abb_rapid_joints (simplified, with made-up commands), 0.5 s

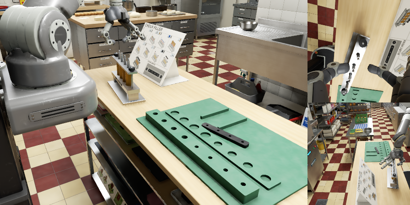R joints -40 53 24 63 -44 81 32, 492 555 1072, 2 -1 -100, 99 15 2, 43, tips 0 -34 158, 30 124 157, 0 32 160, -30 124 157. Torso joints 869. Base. Camera -19 -650 1375, 46 78 -44, 86 -51 0
MoveAbsJ [-40.2,52.8,23.8,62.6,-44.5,80.6,31.6], v10, fine, tool0;
g_MoveTo 43.2;
Set_thumb [0.0,-34.1,157.7];
Set_index [30.3,124.4,157.2];
Set_middle [0.0,32.3,160.0];
Set_ring [-30.3,124.3,156.8];
Set_torso [868.7];
Set_base [0.0,0.0,0.0];

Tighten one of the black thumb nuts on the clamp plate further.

MoveAbsJ [-45.7,63.8,22.4,46.9,-47.2,85.0,24.1], v150, fine, tool0;
Set_thumb [0.0,-34.8,157.2];
Set_index [30.3,124.2,157.4];
Set_middle [0.0,33.2,160.4];
Set_ring [-30.3,124.0,157.1];
